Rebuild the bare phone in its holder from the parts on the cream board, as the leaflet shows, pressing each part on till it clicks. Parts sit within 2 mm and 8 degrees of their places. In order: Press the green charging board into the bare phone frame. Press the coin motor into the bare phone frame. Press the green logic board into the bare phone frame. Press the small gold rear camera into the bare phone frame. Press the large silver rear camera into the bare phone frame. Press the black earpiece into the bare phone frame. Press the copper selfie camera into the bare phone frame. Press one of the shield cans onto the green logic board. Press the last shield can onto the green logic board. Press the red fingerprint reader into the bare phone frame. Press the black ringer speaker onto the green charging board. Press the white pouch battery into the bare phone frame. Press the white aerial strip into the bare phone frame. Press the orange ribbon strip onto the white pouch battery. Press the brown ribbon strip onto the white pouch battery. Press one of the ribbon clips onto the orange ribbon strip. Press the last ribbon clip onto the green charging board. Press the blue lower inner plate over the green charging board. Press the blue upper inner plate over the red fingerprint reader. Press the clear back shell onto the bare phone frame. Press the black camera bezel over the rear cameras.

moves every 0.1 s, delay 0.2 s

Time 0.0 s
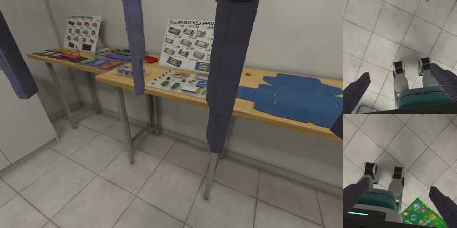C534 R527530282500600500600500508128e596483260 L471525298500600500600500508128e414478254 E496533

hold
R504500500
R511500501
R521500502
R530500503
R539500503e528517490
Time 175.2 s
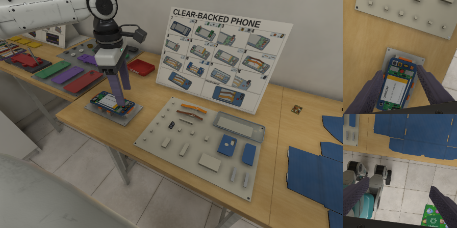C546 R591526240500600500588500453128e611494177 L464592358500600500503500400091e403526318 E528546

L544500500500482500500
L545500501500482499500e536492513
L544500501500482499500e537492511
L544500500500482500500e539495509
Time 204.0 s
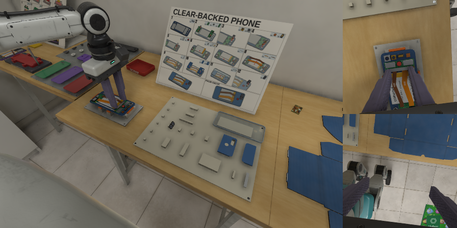C546 R591526240500600500588500453128e611494177 L452600359500600500453500412016e393532312 E528546

hold
L500502500
L500505500
L500506500
L500507500
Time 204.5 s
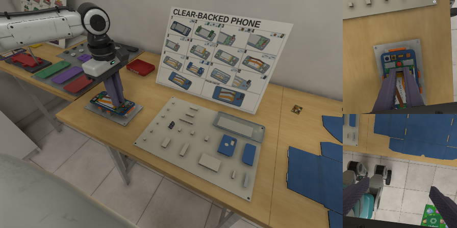C546 R591526240500600500588500453128e611494177 L452601359500600500453500412015e393532312 E528546

L500509500
L500512500
L500512500
hold
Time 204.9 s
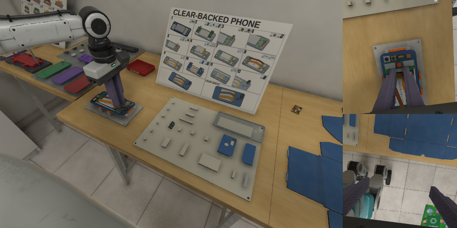C546 R591526240500600500588500453128e611494177 L452602360500600500453500412015e393532313 E528546

hold
L500500500
L501488499
L507477495e501491500
L515473489501500500538e504488502
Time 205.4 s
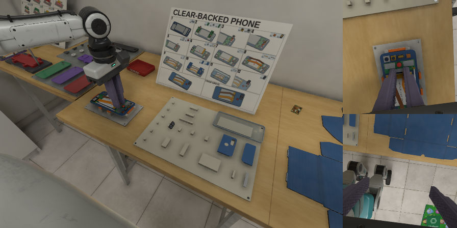C546 R591526240500600500588500453128e611494177 L452602359500600500453500412015e394532313 E528546

L527480482
L536489475
L542496472
L543499470
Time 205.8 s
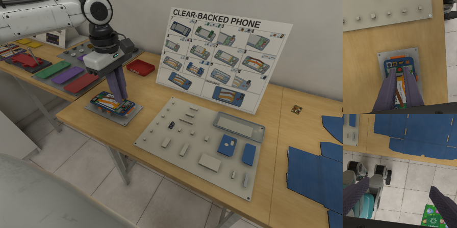C546 R591526240500600500588500453128e611494177 L461592353500600501453500412034e397528315 E528546

L544500469e528490515
L544500469e529488514
L544500469
L544500469
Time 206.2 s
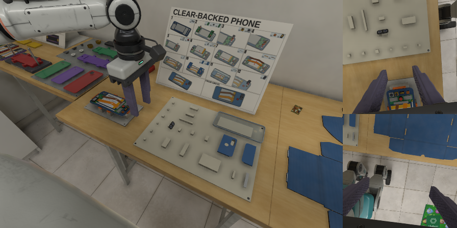C546 R591526240500600500588500453128e611494177 L480592340499600501453500412053e409524321 E528546

L544500470
L544500470
L544500469e544491507
L544500469e546490504
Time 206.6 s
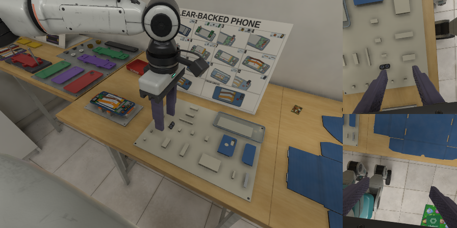C546 R591526240500600500588500453128e611494177 L499592327499600501453500412053e427521327 E528546

L544500470e547494502
L544500470e548496499
L544500470e548496495
L544500470e548498492
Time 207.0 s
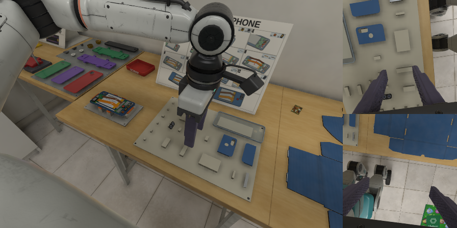C546 R591526240500600500588500453128e611494177 L516592315499600500453500412053e443518328 E528546

L544501470e548500489
L543504470e546501486
L537510474
L529517480
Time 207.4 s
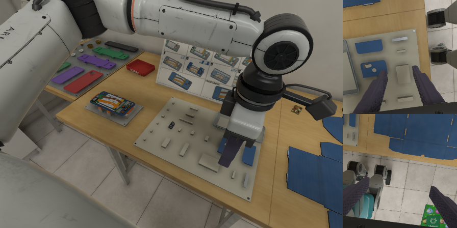C546 R591526240500600500588500453128e611494177 L536592302499600500453500412053e465517325 E528546

L517520489
L507519496
L501514499
L500508500
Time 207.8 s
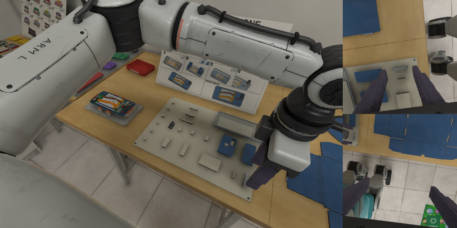C546 R591526240500600500588500453128e611494177 L549599293499600500453500412053e480522320 E528546

L500504500
hold
hold
hold
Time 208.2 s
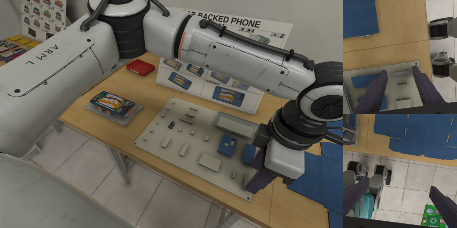C546 R591526240500600500588500453128e611494177 L549603292500600500453500412053e480523320 E528546

L500504500
L500508500500499500500
L500510500
L500509501
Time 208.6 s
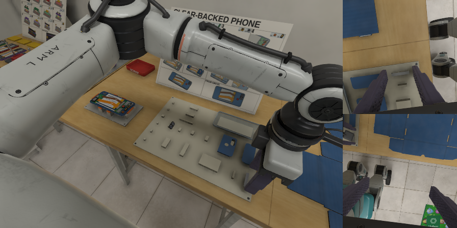C546 R591526240500600500588500453128e611494177 L549604292500600500453500411053e480524320 E528546

L500507501
L500504500
L500502500
hold
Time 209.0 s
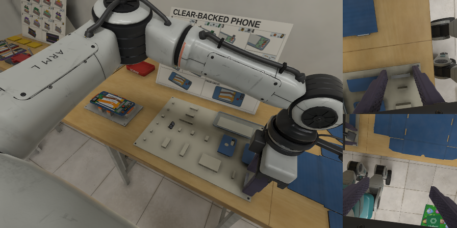C546 R591526240500600500588500453128e611494177 L549607293500600500454500411053e480526320 E528546

hold
L500500500500500500484
hold
hold
hold
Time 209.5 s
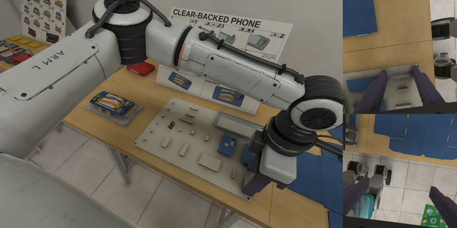C546 R591526240500600500588500453128e611494177 L549607293500600500454500411052e480526320 E528546

hold
hold
L500493500e499492499
L500485500
L497476502
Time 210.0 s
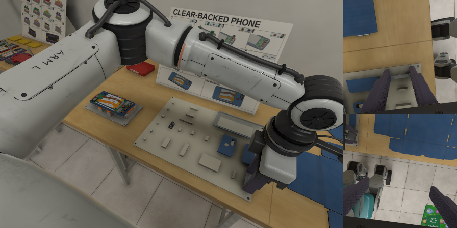C546 R591526240500600500588500453128e611494177 L549607293500600500454500411040e480525320 E528546

L491470505
L479471514
L467478522
L459488528e455492514
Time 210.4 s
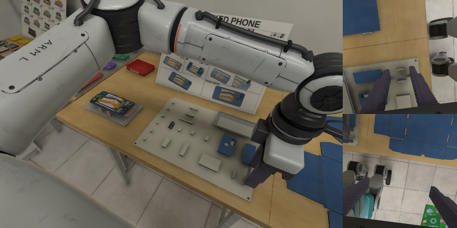C546 R591526240500600500588500453128e611494177 L546596294500600500454500411040e474519322 E528546

L455496530e450497513
L454499530e449500510
L454500530
L454501530
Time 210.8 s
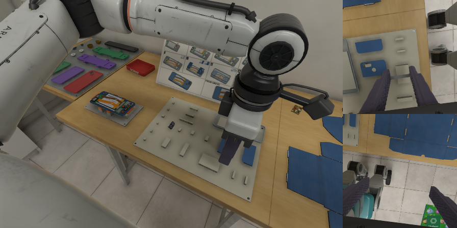C546 R591526240500600500588500453128e611494177 L530592305501600500454501411040e458517326 E528546

L453501530
L454500530
L454500530e452504492
L454500531
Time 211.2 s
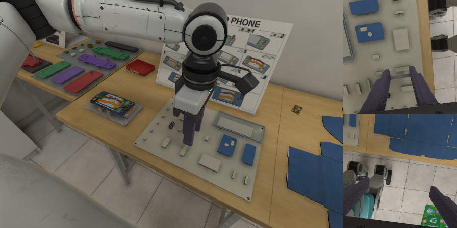C546 R591526240500600500588500453128e611494177 L507591320501600500454500411040e429521328 E528546

L455500531
L454500530
L454500530
L454500530e467506483
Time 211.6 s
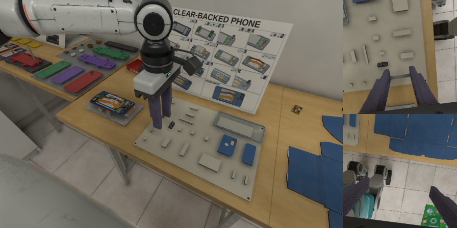C546 R591526240500600500588500453128e611494177 L487592333501600500454500411040e410524322 E528546

L454500531
L455500531
L454501530
L454500530
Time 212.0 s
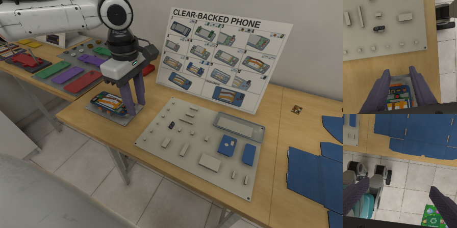C546 R591526240500600500588500453128e611494177 L467592346501600500454500411040e397528315 E528546

L455500530
L457501529
L460504527
L468510521
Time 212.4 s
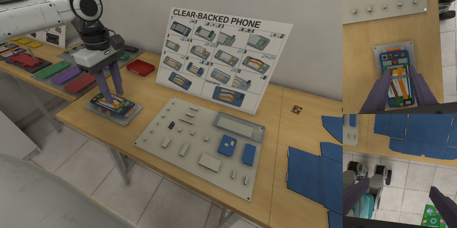C546 R591526240500600500588500453128e611494177 L447592360501600500454500411040e390531309 E528546

L478515515e497502497
L489515508e499500499
L497512502
L500507500
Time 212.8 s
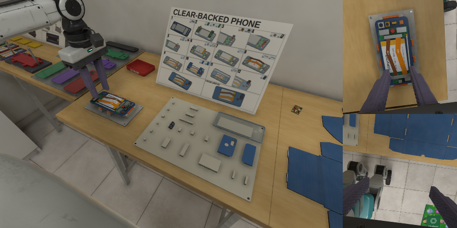C546 R591526240500600500588500453128e611494177 L434597368500600500454500411040e389532308 E528546

hold
hold
L501503500
L500506500
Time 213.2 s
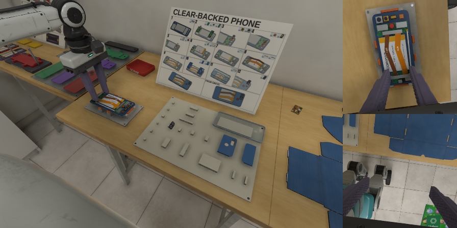C546 R591526240500600500588500453128e611494177 L434599368500600500454500411040e389533308 E528546

L500507500
L500505500
L500504500
L500503500500500500505
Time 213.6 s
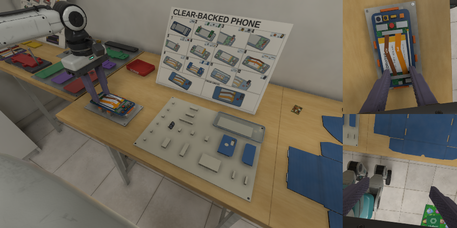C546 R591526240500600500588500453128e611494177 L434602368500600500454500411040e389533308 E528546

hold
hold
hold
hold
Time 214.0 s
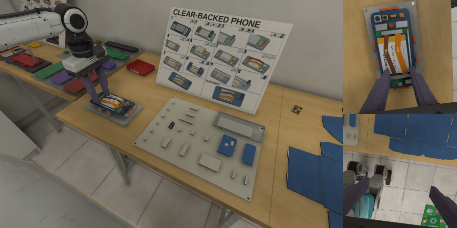C546 R591526240500600500588500453128e611494177 L434603368500600500454500411042e388533308 E528546

hold
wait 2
L500496500
L500493500
L500495500
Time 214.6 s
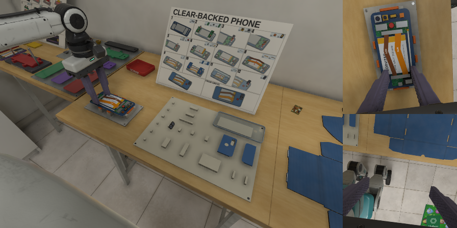C546 R591526240500600500588500453128e611494177 L434602368500600500454500411045e388533308 E528546

L499498500
hold
L500500500500501500470
hold
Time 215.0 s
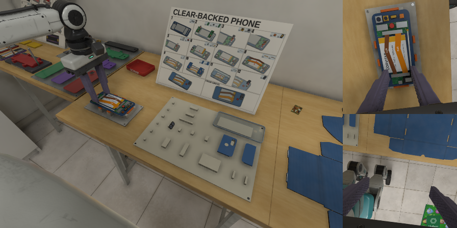C546 R591526240500600500588500453128e611494177 L434600368500600500454500411045e388533308 E528546

hold
hold
hold
hold
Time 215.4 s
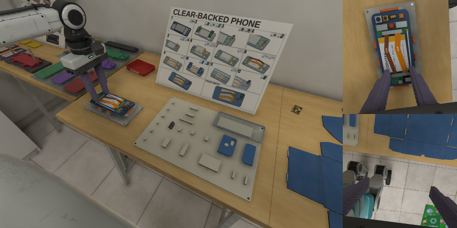C546 R591526240500600500588500453128e611494177 L434600368500600500453500412018e388533308 E528546

L500501500
L500503500
L500505500
L500507500
L500508500
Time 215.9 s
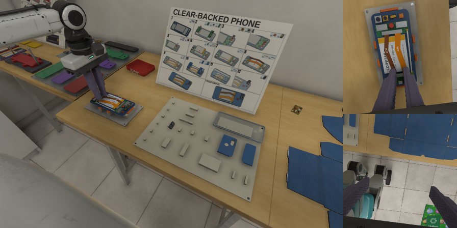C546 R591526240500600500588500453128e611494177 L434601368500600500453500412015e388533308 E528546

L500510500
L499512500
hold
hold
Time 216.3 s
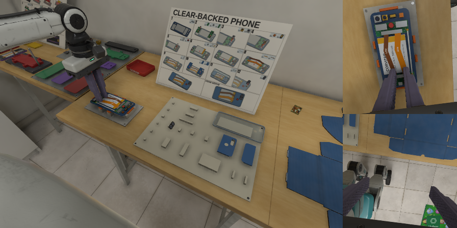C546 R591526240500600500588500453128e611494177 L434603368500600501453501412015e388534308 E528546

L500499500
L501487499
L509476497
L518473492500500499540
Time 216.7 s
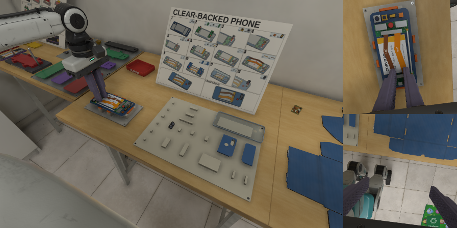C546 R591526240500600500588500453128e611494176 L434600367500600500453500412015e389533308 E528546

L531481486500500500540e508489506
L542490481500500500540e512491510
L548495478500500500540e516493513
L549499477499500500540e519494515
